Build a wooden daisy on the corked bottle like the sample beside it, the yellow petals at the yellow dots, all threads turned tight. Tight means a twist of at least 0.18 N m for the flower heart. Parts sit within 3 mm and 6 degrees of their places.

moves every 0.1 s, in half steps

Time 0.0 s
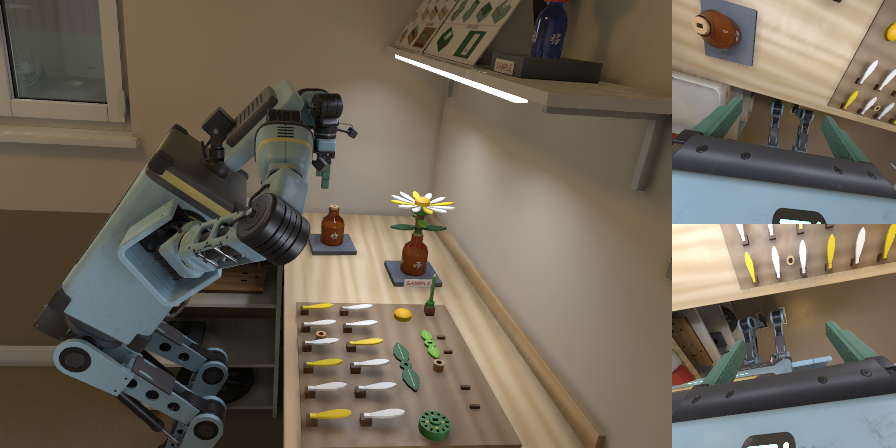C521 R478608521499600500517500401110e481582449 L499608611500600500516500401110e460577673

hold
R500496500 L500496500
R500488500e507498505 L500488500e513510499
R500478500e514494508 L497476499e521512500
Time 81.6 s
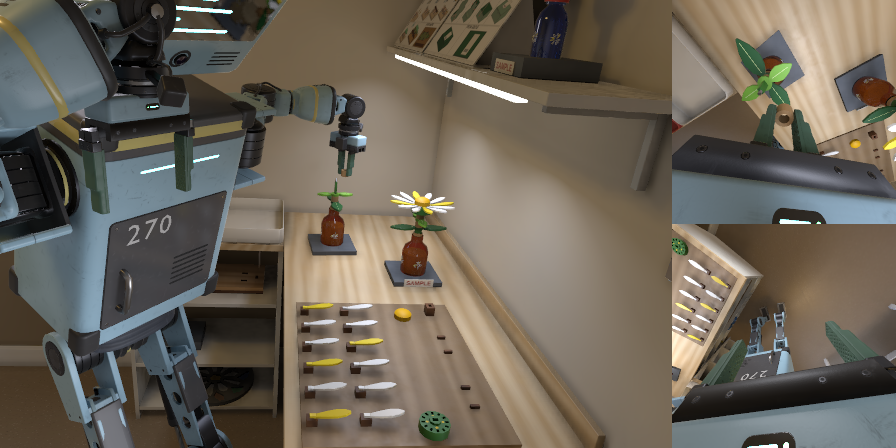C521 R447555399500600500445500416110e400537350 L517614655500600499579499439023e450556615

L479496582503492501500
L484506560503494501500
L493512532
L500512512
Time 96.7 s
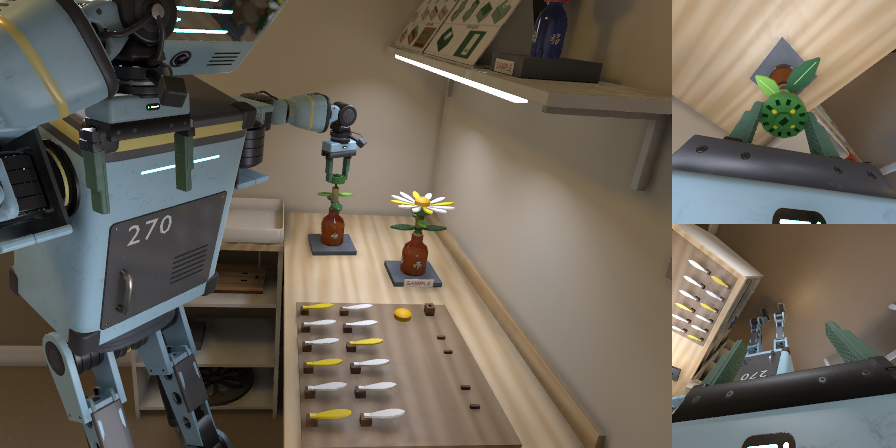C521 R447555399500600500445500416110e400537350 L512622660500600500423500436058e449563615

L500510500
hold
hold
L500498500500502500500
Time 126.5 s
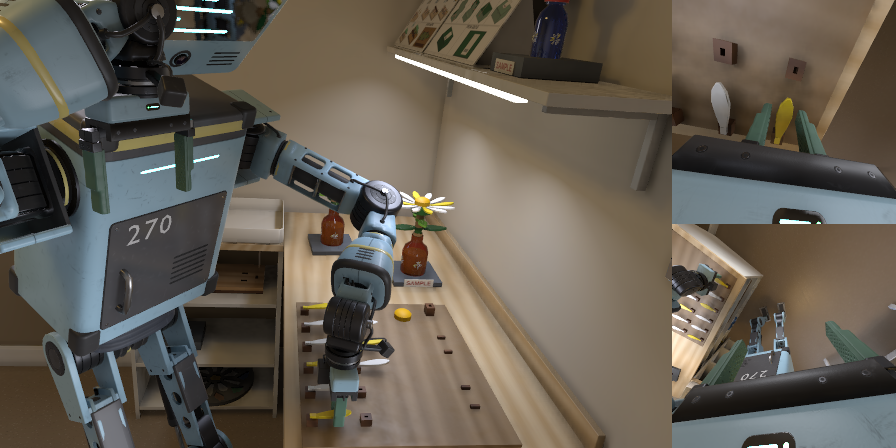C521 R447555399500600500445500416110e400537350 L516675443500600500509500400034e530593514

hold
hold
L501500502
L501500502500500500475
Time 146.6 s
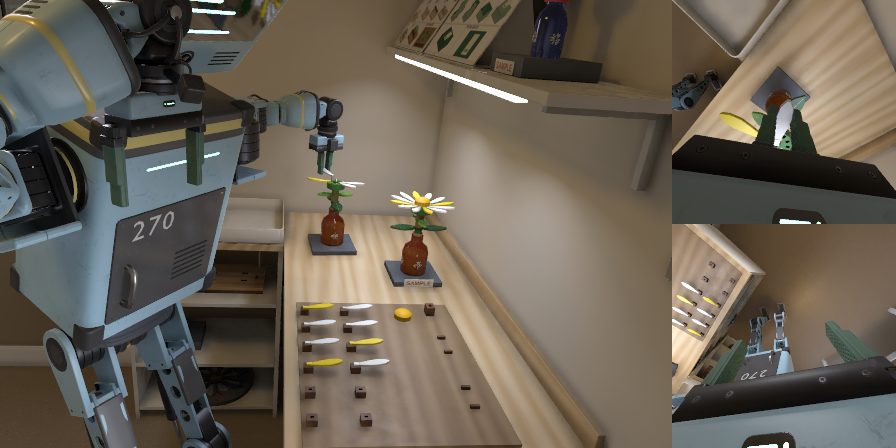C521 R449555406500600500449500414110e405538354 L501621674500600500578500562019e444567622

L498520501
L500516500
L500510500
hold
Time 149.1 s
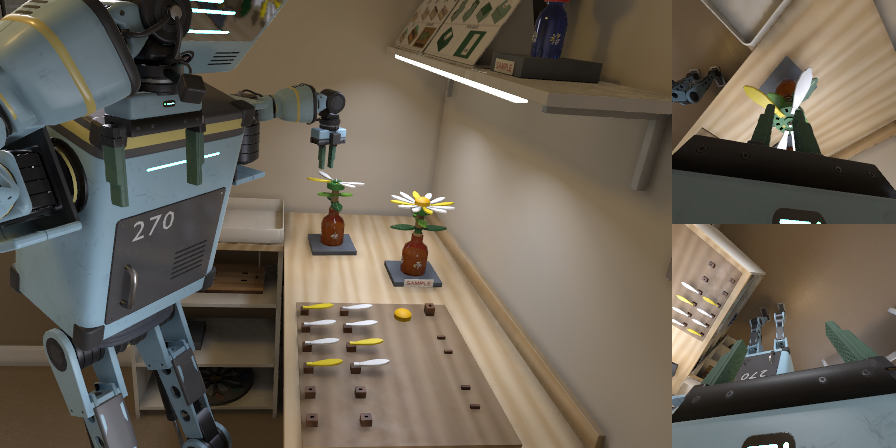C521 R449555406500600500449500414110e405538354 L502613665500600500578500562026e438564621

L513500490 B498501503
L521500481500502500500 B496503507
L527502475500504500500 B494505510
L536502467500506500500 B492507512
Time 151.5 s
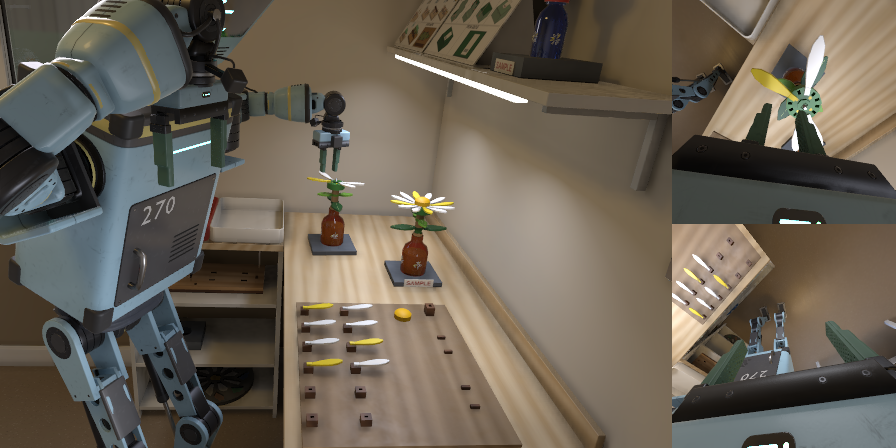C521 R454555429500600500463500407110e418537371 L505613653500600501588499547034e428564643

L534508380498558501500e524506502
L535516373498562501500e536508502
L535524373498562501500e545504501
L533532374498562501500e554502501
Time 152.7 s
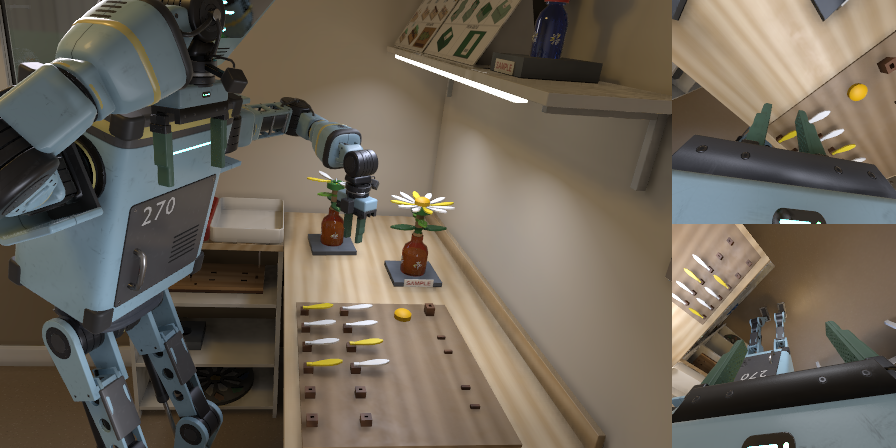C521 R454555429500600500463500407110e418537371 L525641575500600500562500422034e474567634

L528572393498560501500e600522437
L529576395497558499500
L528574402499556498500
L523574412500550500500
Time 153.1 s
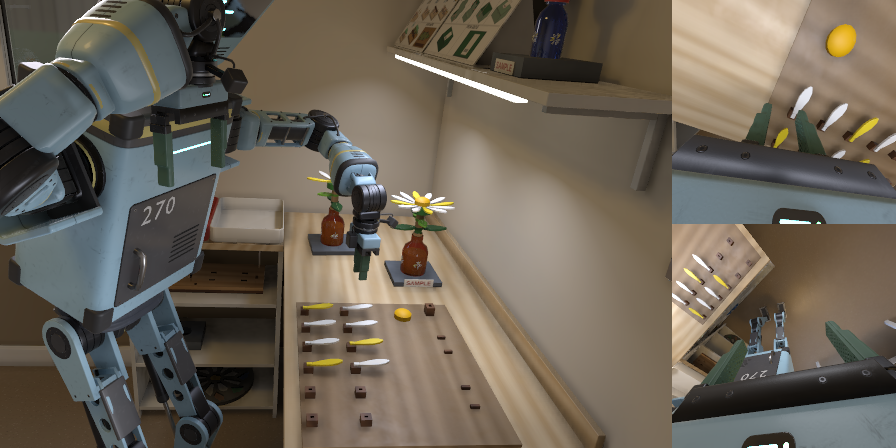C521 R454555429500600500463500407110e418537371 L531657552500600500524501403034e494573618

L518564436497536499500
L511558463497522499500
L505538485500510500500
L501520497
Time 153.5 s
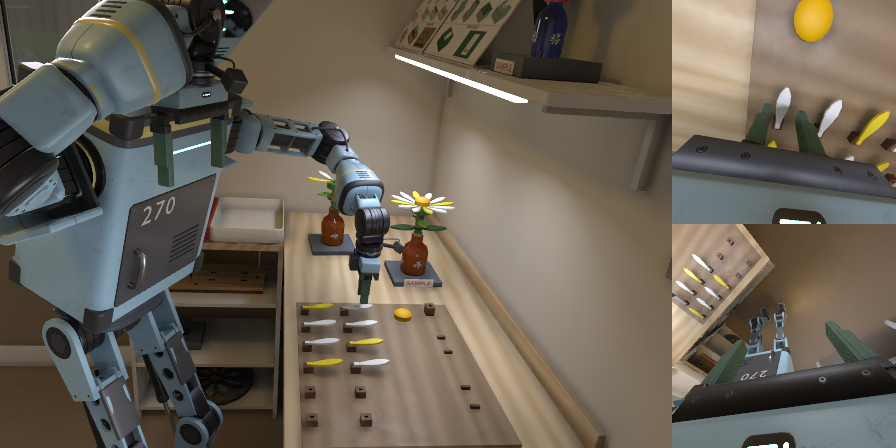C521 R454555429500600500463500407110e418537371 L533667545499600500509500400034e502579608

hold
hold
L500500500
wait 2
L503510501
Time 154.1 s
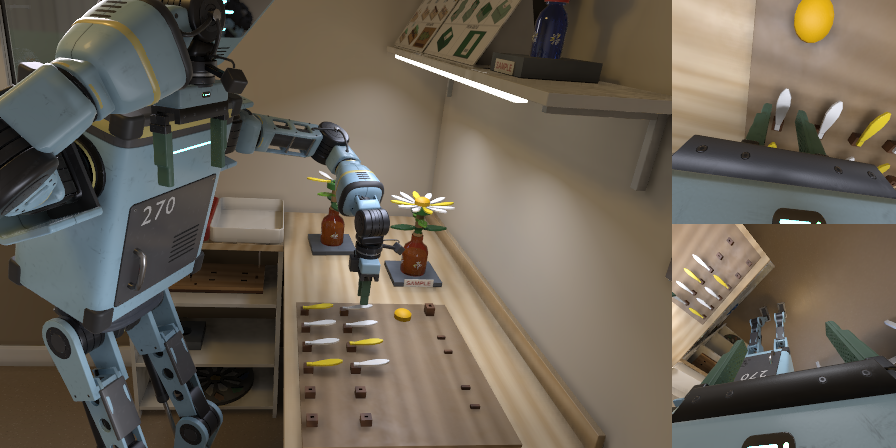C521 R454555429500600500463500407110e418537371 L533668545500600500510500400034e502580608

L504522502
L504534502e506508490
L504538502
L503528501499502498500
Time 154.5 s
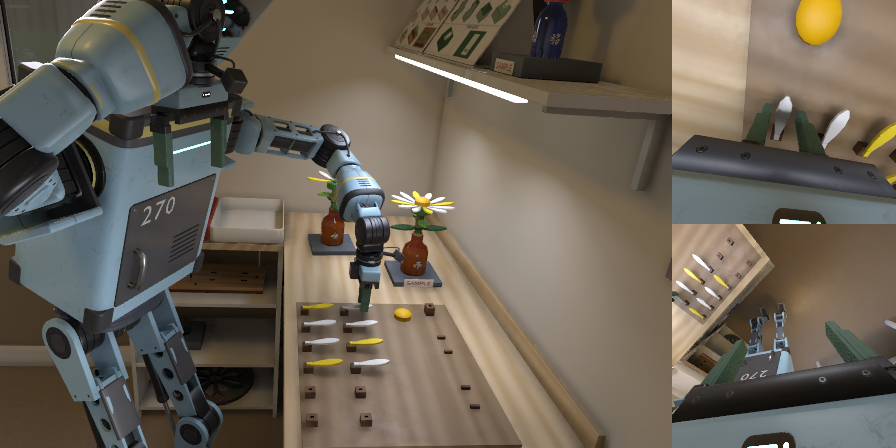C521 R454555429500600500463500407110e418537371 L534674545500600500510500400034e503582606

L500518500
L500508500
hold
hold
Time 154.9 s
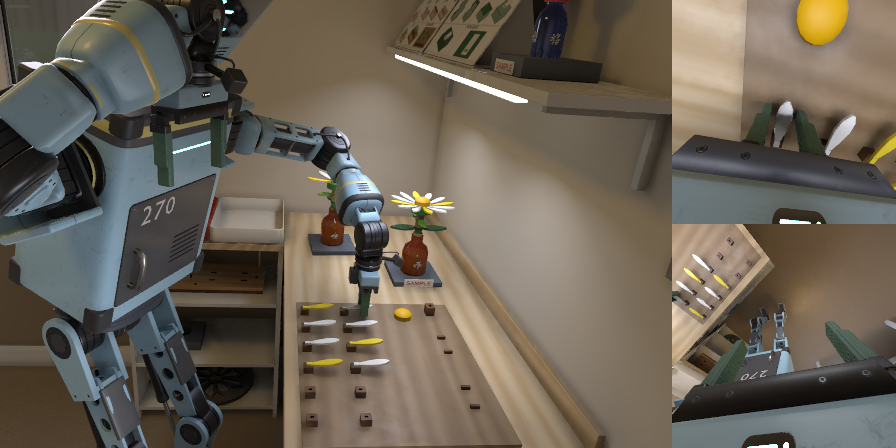C521 R454555429500600500463500407110e418537371 L534676546500600500509500400034e503583605

L500498500500500500475
hold
hold
hold
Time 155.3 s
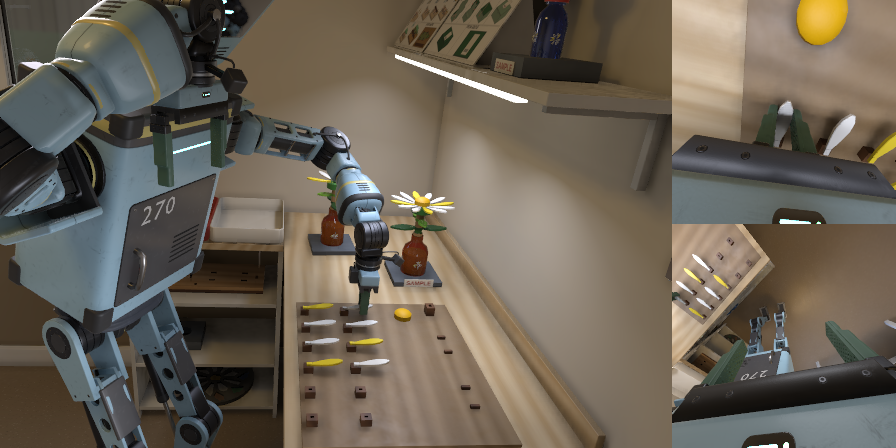C521 R454555429500600500463500407110e418537371 L534676546500600500509500400019e503583606

hold
hold
L500484500
L500464500
L498440504500502500500
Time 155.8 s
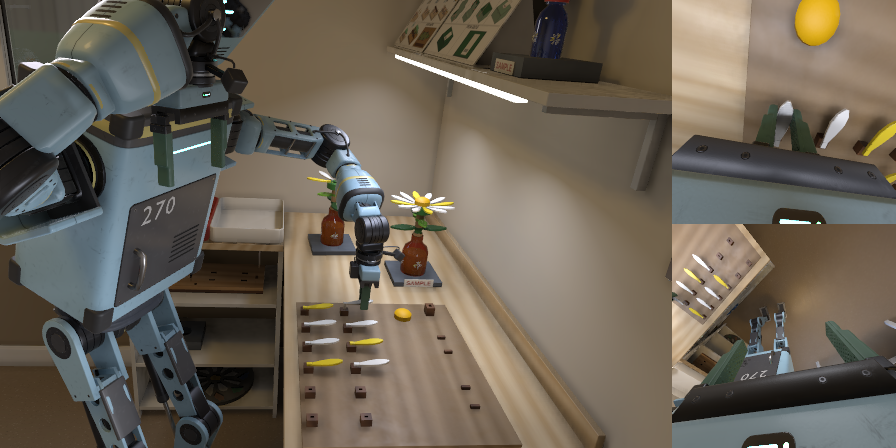C521 R454555429500600500463500407110e418537371 L534671546500600500509500400019e502581607

L494424513500508500500
L482414536500528500500
L467414563501550502500
L456420584499566503500
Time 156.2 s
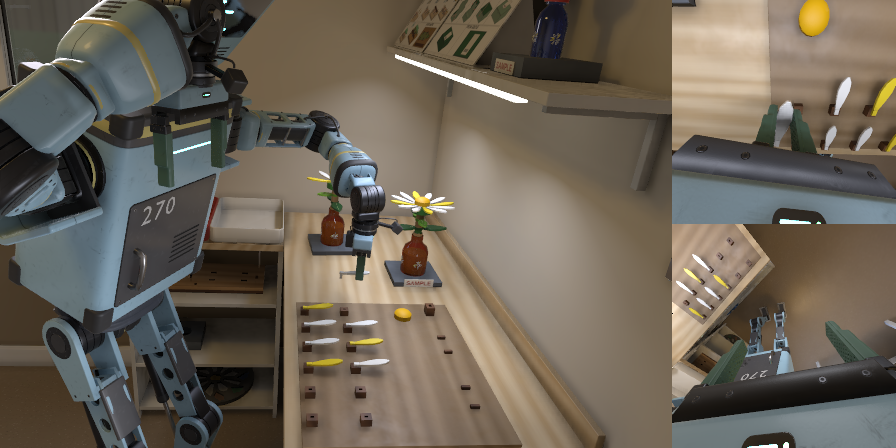C521 R454555429500600500463500407110e418537371 L529653555501600500483500402019e495574617

L452426593499572503500
L450430597499574503500
L453430597499576503500
L454432599499576503500
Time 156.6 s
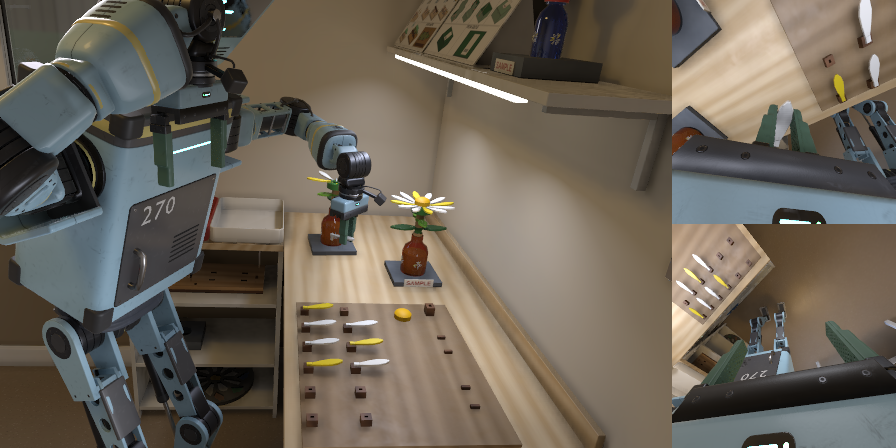C521 R454555429500600500463500407110e418537371 L519637577500600499433499425019e474567634

L454434599500578500500e383490545
L455436601500578500500e381498535
L456440602499578503500e385500526
L458442603499578503500e394500516
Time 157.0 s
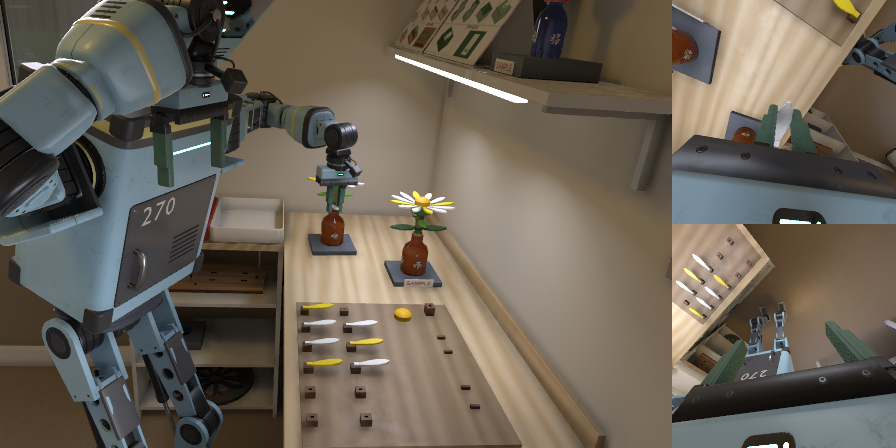C521 R454555429500600500463500407110e418538371 L511626596500600499406500466019e448566642

L461446604500576500500e405500507
L464452605500576500500e415500501
L466458604499574503500e429500498
L468466604499574503500e441502495
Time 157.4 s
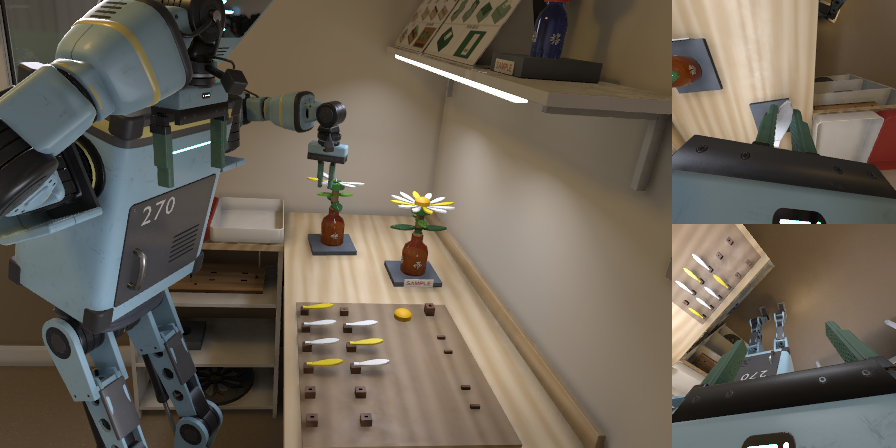C521 R454555429500600500462500407110e418538371 L502614621499600499404500527019e430566643

L475470607500574500500e453502495
L478482608500572500500e465500495
L485492604500568500500e477500497
L489512583500554500500
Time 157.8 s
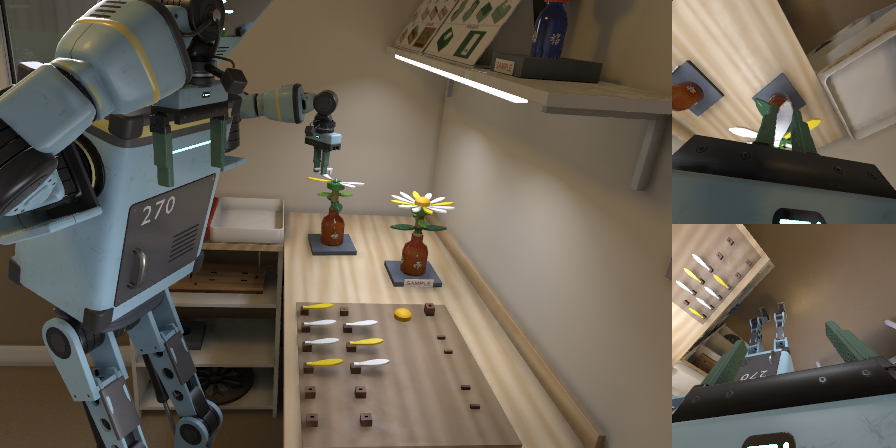C521 R454555429500600500463500407110e418537371 L498611644499600499429500570019e422566642

L496532556500536500500
L499538531500518500500
L502526511
L501512502
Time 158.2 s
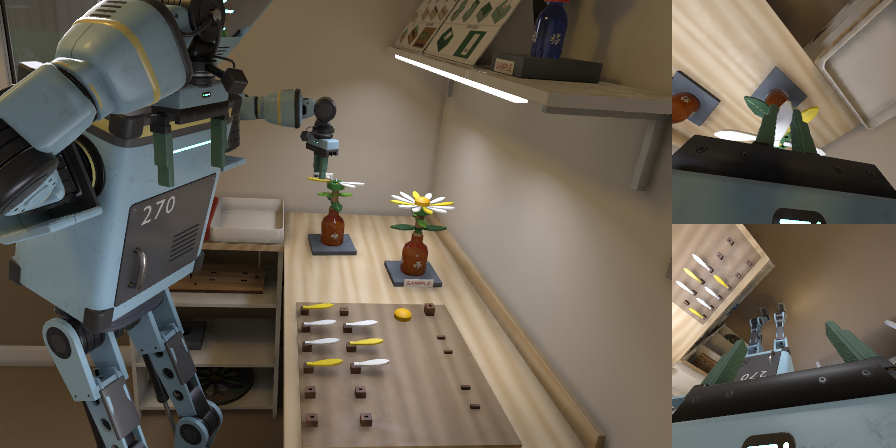C521 R454555429500600500463500407110e418537371 L498617650499600499438500578019e421567642

hold
L499500498500502500500
hold
hold
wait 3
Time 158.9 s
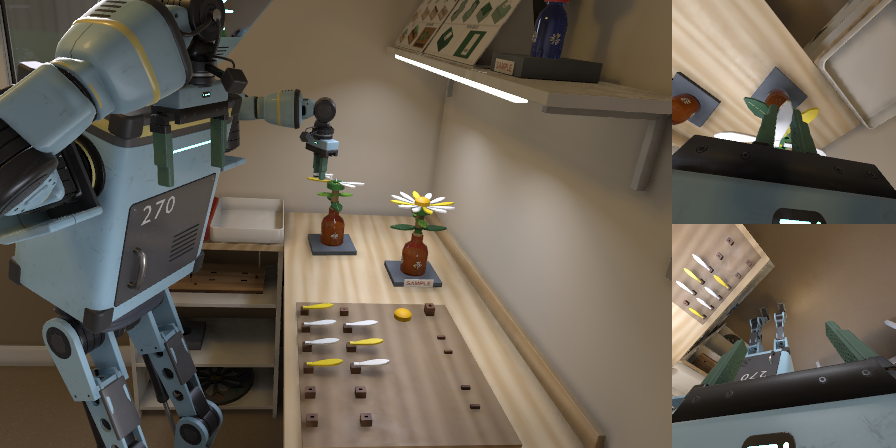C521 R454555429500600500463500407110e418537371 L497617650499600499438500579019e421567642

L500508500
L500516500502502499500
L500522500
L500524500
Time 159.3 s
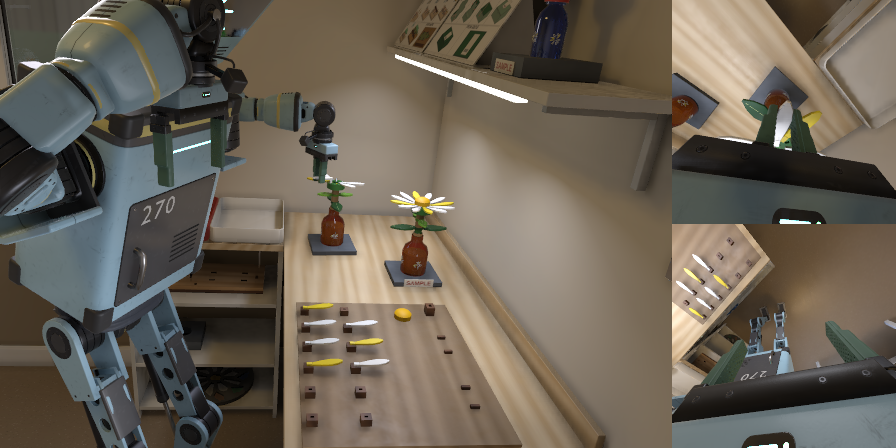C521 R454555429500600500463500407110e418537371 L497621650500600500439500579019e420567642

L500520500
L500516500e504508500
Le502508499
hold
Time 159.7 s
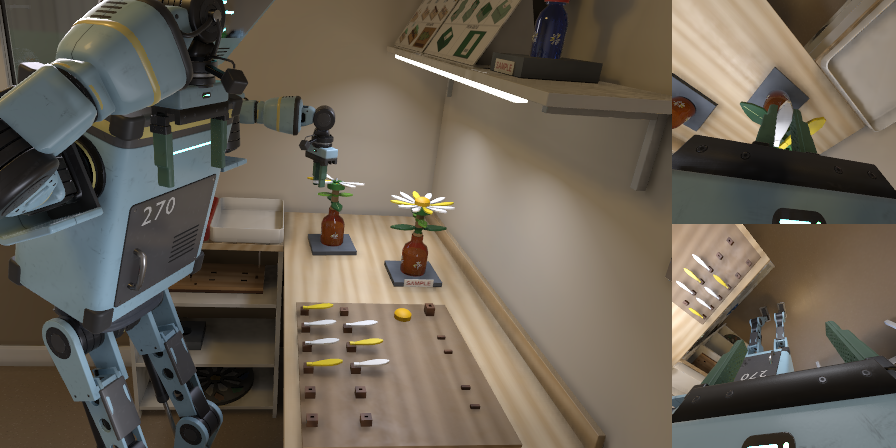C521 R454555429500600500463500407110e418538371 L498624650500600500439500579019e421568642

L500500500
hold
L500500500500500500510
L500500500500500500507
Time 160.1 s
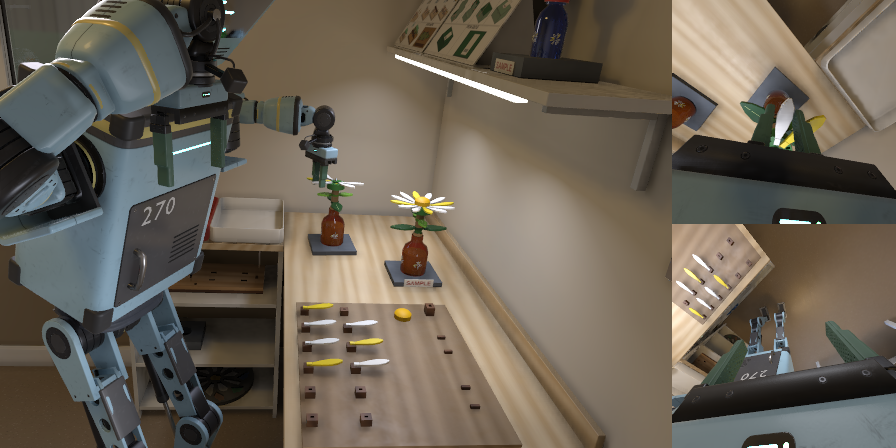C521 R454555429500600500463500407110e418537371 L498624650500600500439500579028e420568642

hold
hold
L500498500
L500482500
L502464496501498502500
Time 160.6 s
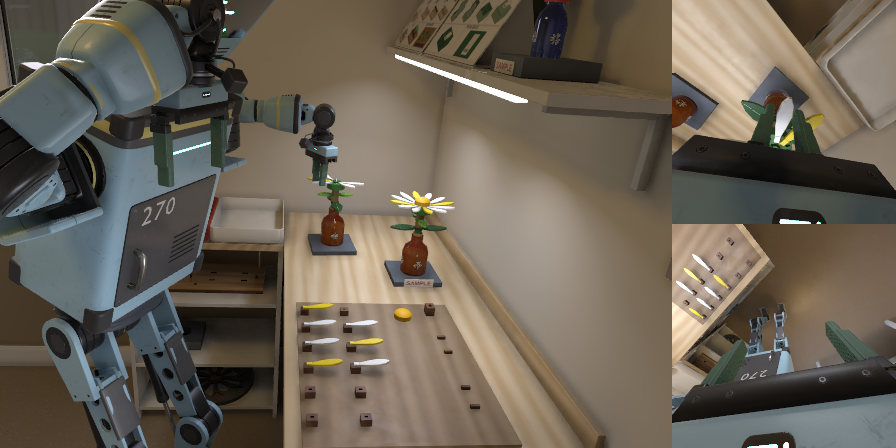C521 R454555429500600500463500407110e418537371 L498621650500600500439500579026e420568642

L507450477501488502500
L516450451500474500500
L524472423500456500500e524502505
L534498399500442500508e536506507
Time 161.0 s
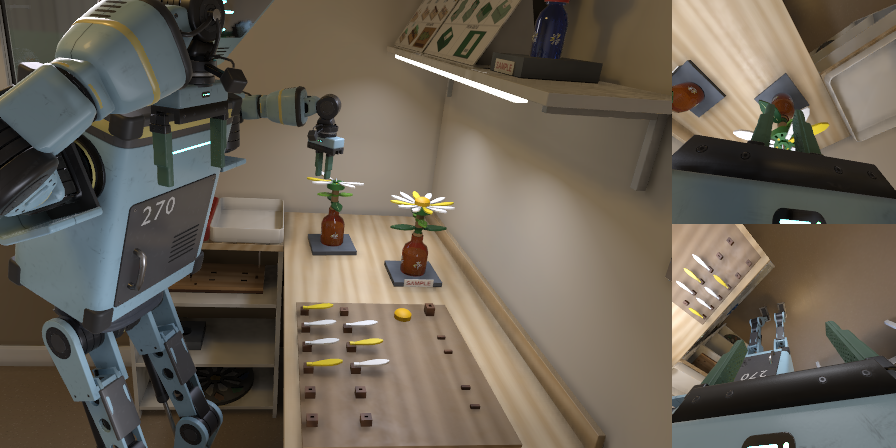C521 R454555429500600500463500407110e418537371 L501613637500600500422500562028e424566643

L538518387502436499500e550502506
L537530385502434499500e560500504
L535536386500432500500e567500503
L535538386500430500500e581498499
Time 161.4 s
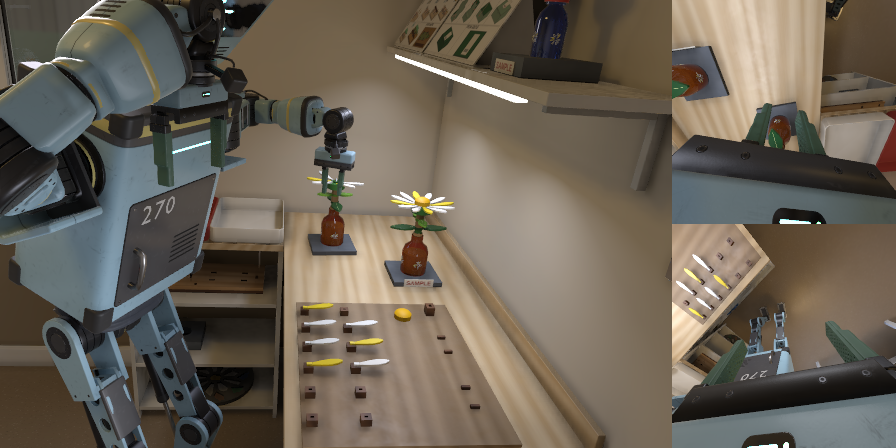C521 R454555429500600500463500407110e418537371 L509620612499600500402499518034e436566643

L536542388500430500500e588498495
L537544390501432497500e592500488
L533548390502432499500
L534550392502432499500
